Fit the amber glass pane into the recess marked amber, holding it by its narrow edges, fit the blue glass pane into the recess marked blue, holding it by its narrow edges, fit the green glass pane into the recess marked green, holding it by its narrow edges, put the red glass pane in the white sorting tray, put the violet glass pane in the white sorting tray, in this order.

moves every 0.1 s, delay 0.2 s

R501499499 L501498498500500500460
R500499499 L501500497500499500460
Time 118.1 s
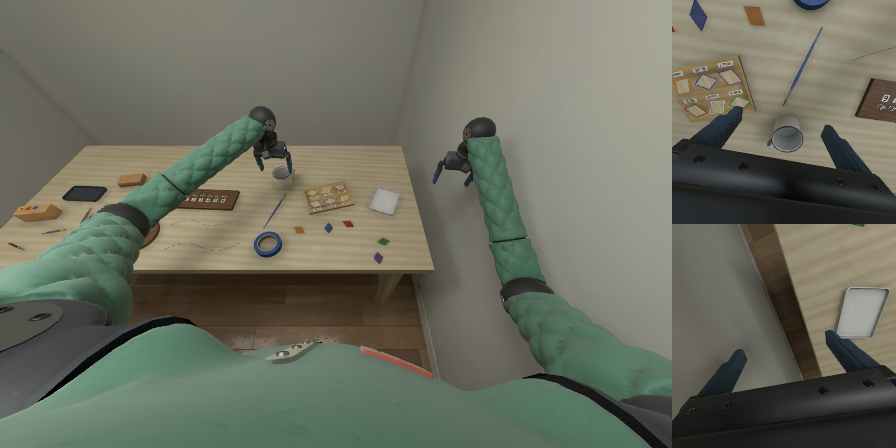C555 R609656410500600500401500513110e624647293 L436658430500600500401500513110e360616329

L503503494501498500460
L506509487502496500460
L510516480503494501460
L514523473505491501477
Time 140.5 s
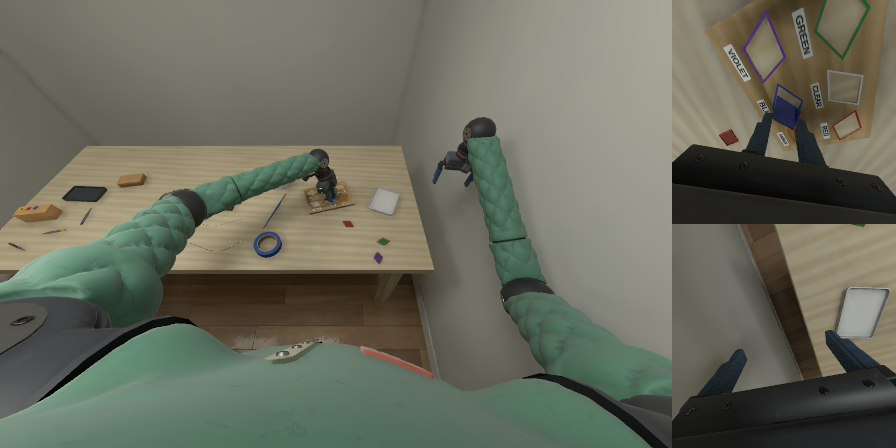C555 R608656410500600500401500513110e623647292 L493701428525596492531500595033e390621345

L500506499
L500503499
L500501499
L499501499
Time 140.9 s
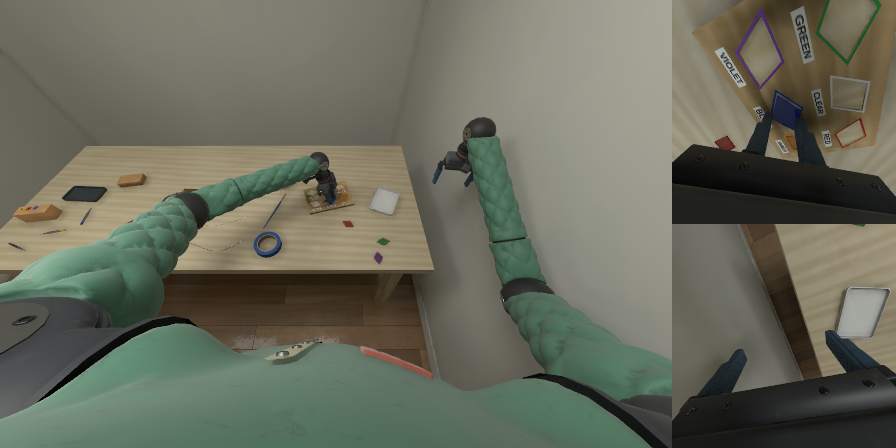C555 R608656410500600500401500513110e623647292 L493703428525596492531500595033e391622345

hold
L499500499
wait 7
L499499499500501500500
hold
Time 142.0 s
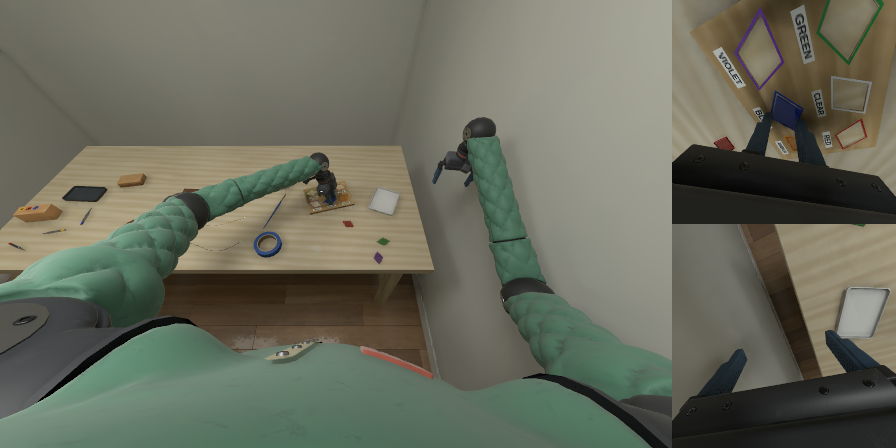C555 R608656410500600500401500513110e623647293 L493704428525596492531500595033e391622345

L499498499
hold
L499499499
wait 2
L500500499
hold
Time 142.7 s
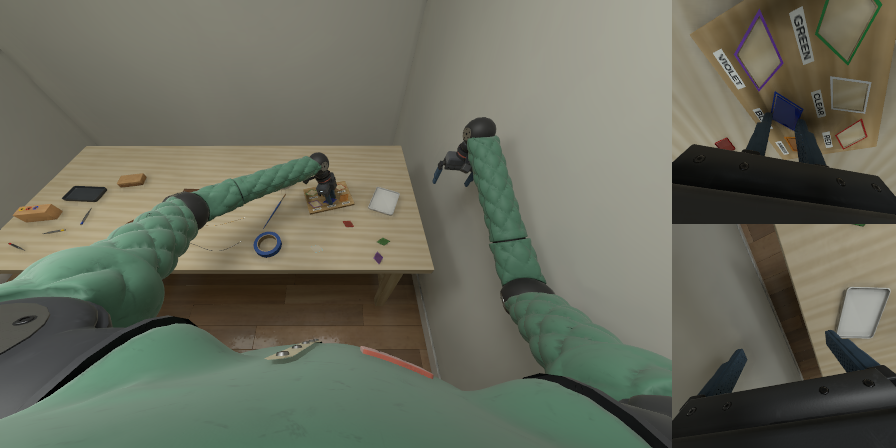C555 R608656410500600500401500513110e623647293 L493704428525596492531500595033e391622345

hold
L499500498500500500510
L499500498500500500503
hold
L500500499
hold
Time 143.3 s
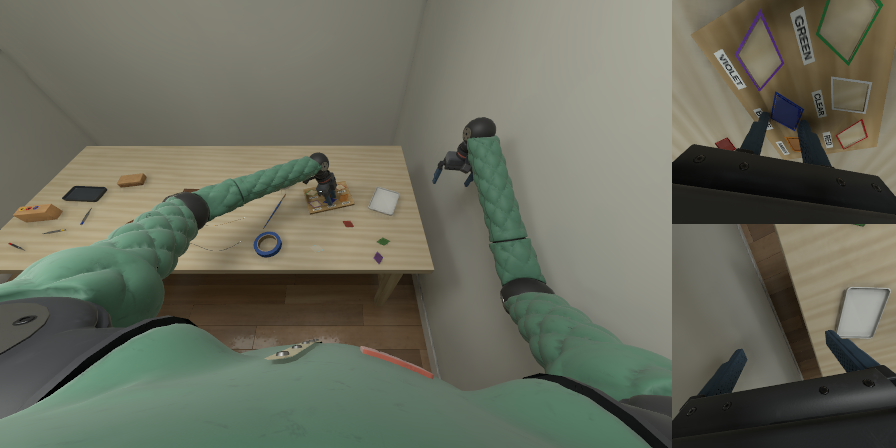C555 R608656410500600500401500513110e623647293 L493704428525596492531500595035e391622345

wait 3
L500495499
L502489498500499500511
L509482492500495500500
L517480483500491500500e503498502
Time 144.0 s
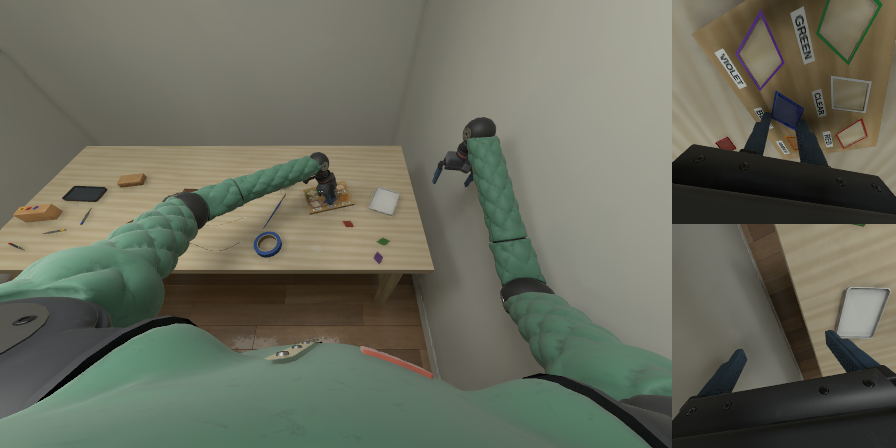C555 R608656410500600500401500513110e623647292 L494701428525597492530500595036e390622345

L527484474500487500500
L534490468500484500500
L538496464500483500500
L538498465500483500500
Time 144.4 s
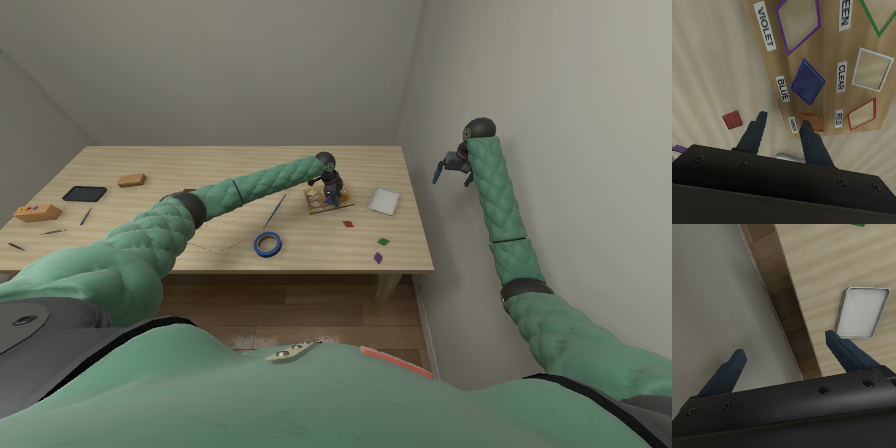C555 R608656410500600500401500513110e623647292 L504696418526597497513500599046e390623344

L538499466500482500500
L537499466500481500500
L536498467500482500500
L534499466500483500500
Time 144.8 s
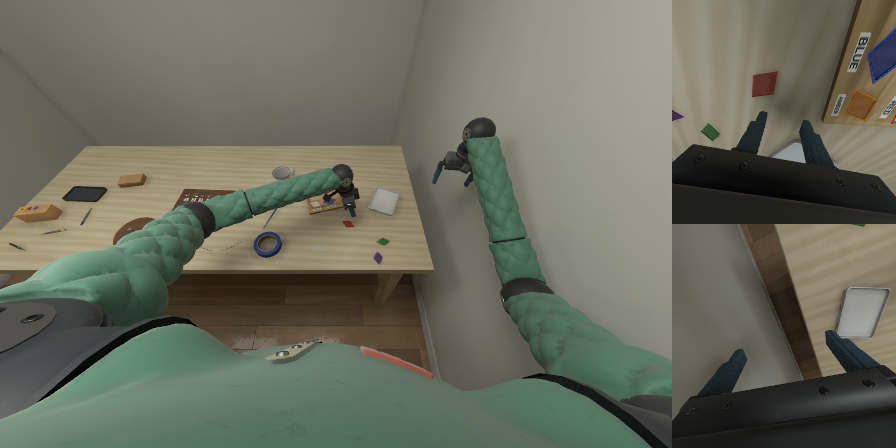C555 R608656410500600500401500513110e623647293 L522696402525597505482500598046e396631341

L536498466500483499500
L536499465500482500500e529519494
L536501465500482500500e532519493
L536504465500483500500
